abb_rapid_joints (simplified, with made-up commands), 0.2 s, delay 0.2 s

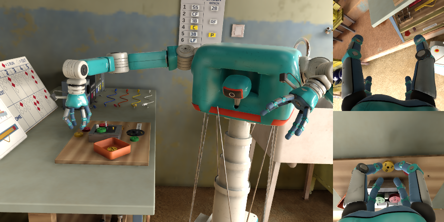R joints 58 68 -49 71 82 -91 -151, 526 -485 61, 0 0 -100, -97 26 0, 39, tips 0 -26 123, 26 0 123, 0 26 124, -26 0 123. L joints 27 47 0 144 -112 92 -65, 391 213 184, 53 -50 -68, -62 -78 9, 126, tips 0 73 123, 73 0 123, 0 -73 123, -73 0 123. Torso joints 382. Base. Camera 1251 310 431, -84 -47 -28, -50 86 5
T_ROB_R: MoveAbsJ [58.2,67.6,-48.7,71.4,82.3,-91.5,-151.2], v10, fine, tool0;
T_ROB_R: g_MoveTo 39.2;
T_ROB_R: Set_thumb [0.0,-26.4,123.4];
T_ROB_R: Set_index [25.8,0.0,123.5];
T_ROB_R: Set_middle [0.0,26.2,123.6];
T_ROB_R: Set_ring [-25.9,0.0,123.5];
T_ROB_L: MoveAbsJ [27.1,47.1,0.1,143.8,-112.2,92.3,-65.1], v10, fine, tool0;
T_ROB_L: g_MoveTo 126.1;
T_ROB_L: Set_thumb [0.0,72.7,123.1];
T_ROB_L: Set_index [72.8,0.0,123.1];
T_ROB_L: Set_middle [0.0,-72.8,123.1];
T_ROB_L: Set_ring [-72.8,0.0,123.1];
Set_torso [382.3];
Set_base [0.0,0.0,0.0];

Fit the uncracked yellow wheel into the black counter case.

T_ROB_R: MoveAbsJ [56.8,66.8,-48.9,71.5,81.6,-89.9,-150.9], v80, fine, tool0;
T_ROB_R: g_MoveTo 39.4;
T_ROB_R: Set_thumb [0.0,-25.9,123.5];
T_ROB_R: Set_index [25.1,0.0,123.5];
T_ROB_R: Set_middle [0.0,26.7,123.5];
T_ROB_R: Set_ring [-26.0,0.0,123.4];
